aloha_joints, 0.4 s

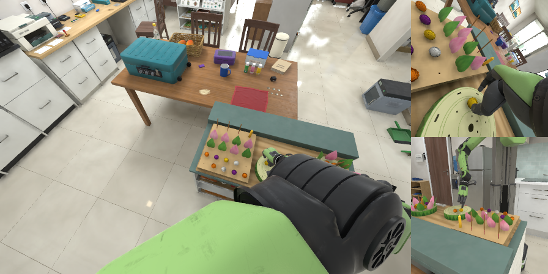R joints -38 47 86 -20 46, 244 -503 103, -6 -22 -97, 98 -21 -1, 21, tips 15 21 124, 15 72 125, 7 43 74, -10 41 66. Torso joints 936. Base. Head -28 58. Camera 110 -34 896, 47 -25 -85, -47 -88 0
[-0.663, 0.814, 1.502, -0.356, 0.800, 0.22, 0.015, 0.021, 0.124, 0.015, 0.072, 0.125, 0.007, 0.043, 0.074, -0.010, 0.041, 0.066, 0.936, 0.000, 0.000, 0.000, -0.490, 1.011]

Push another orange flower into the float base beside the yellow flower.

[-0.536, 0.663, 1.654, -0.596, 0.595, 0.22, 0.015, 0.022, 0.124, 0.015, 0.072, 0.125, 0.007, 0.043, 0.075, -0.010, 0.040, 0.065, 0.936, 0.000, 0.000, 0.000, -0.490, 1.011]
